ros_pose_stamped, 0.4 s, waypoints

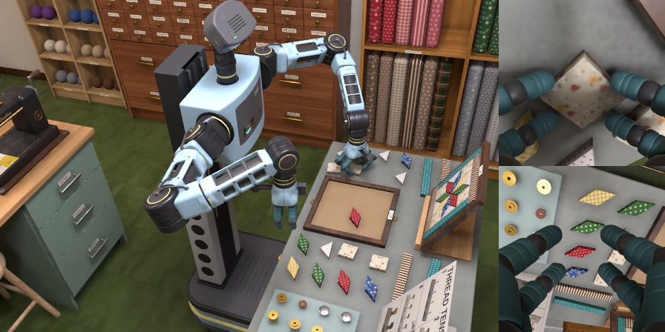R 350 -336 262, 0 0 -100, -27 96 0, 30, tips 19 -23 131, 19 23 131, -19 23 131, -19 -23 131. L 415 193 4, 0 0 -100, -72 -69 0, 37, tips 19 27 111, 19 -26 111, -19 -26 110, -19 26 111. Base. Camera 704 -1212 1250, -35 68 -64, 92 38 -10
right_pose: {position: {x: 0.3503, y: -0.3361, z: 0.2622}, orientation: {x: -0.134, y: 0.991, z: 0.001, w: 0.000}}
right_gripper: {position: 0.0297}
right_thumb: {thumb_x: 0.0186, thumb_y: -0.0233, thumb_z: 0.1315}
right_index: {index_x: 0.0186, index_y: 0.0226, index_z: 0.1310}
right_middle: {middle_x: -0.0186, middle_y: 0.0226, middle_z: 0.1310}
right_ring: {ring_x: -0.0186, ring_y: -0.0229, ring_z: 0.1310}
left_pose: {position: {x: 0.4151, y: 0.1926, z: 0.0043}, orientation: {x: 0.920, y: -0.391, z: -0.002, w: 0.001}}
left_gripper: {position: 0.0366}
left_thumb: {thumb_x: 0.0186, thumb_y: 0.0265, thumb_z: 0.1108}
left_index: {index_x: 0.0186, index_y: -0.0263, index_z: 0.1106}
left_middle: {middle_x: -0.0186, middle_y: -0.0261, middle_z: 0.1104}
left_ring: {ring_x: -0.0186, ring_y: 0.0263, ring_z: 0.1106}
base: {forward: 0.0000, left: 0.0000, turn_left: 0.000}

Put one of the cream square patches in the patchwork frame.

right_pose: {position: {x: 0.3502, y: -0.3361, z: 0.2621}, orientation: {x: -0.134, y: 0.991, z: 0.002, w: 0.000}}
right_gripper: {position: 0.0301}
right_thumb: {thumb_x: 0.0186, thumb_y: -0.0235, thumb_z: 0.1315}
right_index: {index_x: 0.0186, index_y: 0.0230, index_z: 0.1311}
right_middle: {middle_x: -0.0186, middle_y: 0.0230, middle_z: 0.1311}
right_ring: {ring_x: -0.0186, ring_y: -0.0233, ring_z: 0.1311}
left_pose: {position: {x: 0.4148, y: 0.1924, z: 0.0020}, orientation: {x: 0.920, y: -0.391, z: -0.001, w: 0.000}}
left_gripper: {position: 0.0269}
left_thumb: {thumb_x: 0.0185, thumb_y: 0.0196, thumb_z: 0.1095}
left_index: {index_x: 0.0186, index_y: -0.0207, index_z: 0.1095}
left_middle: {middle_x: -0.0186, middle_y: -0.0190, middle_z: 0.1094}
left_ring: {ring_x: -0.0186, ring_y: 0.0191, ring_z: 0.1095}
base: {forward: -0.0001, left: -0.0001, turn_left: 0.000}
